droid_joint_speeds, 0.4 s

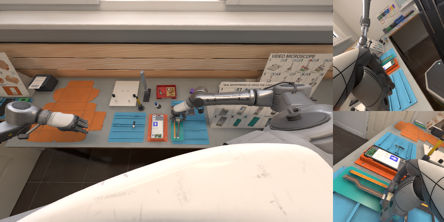R joints 27 60 -65 114 78 -40 -23, 417 -198 24, -24 7 -97, 31 95 0, 11, tips 17 32 123, 18 69 124, 7 49 68, -11 46 60. L joints 44 74 -80 88 -33 64 59, 451 299 161, -10 -30 -95, 30 90 -31, 0, tips 23 -48 87, 19 -51 134, 6 -47 80, -11 -44 71. Torso joints 825. Base. Head -18 60. Camera 118 -20 744, 47 -16 -87, -31 -95 0

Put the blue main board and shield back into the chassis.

[0.01, 0.03, 0.01, 0.04, 0.01, -0.01, 0.02, 1.00, 0.000, 0.000, 0.000, 0.000, 0.000, 0.000, 0.000, 0.000, 0.000, 0.000, 0.000, 0.000, 0.00, 0.00, 0.00, 0.00, 0.00, 0.00, 0.00, 1.00, 0.000, 0.000, 0.000, 0.000, 0.000, 0.000, 0.000, 0.000, 0.000, 0.000, 0.000, 0.000, 0.000, 0.000, 0.000, 0.000, 0.00, 0.00]
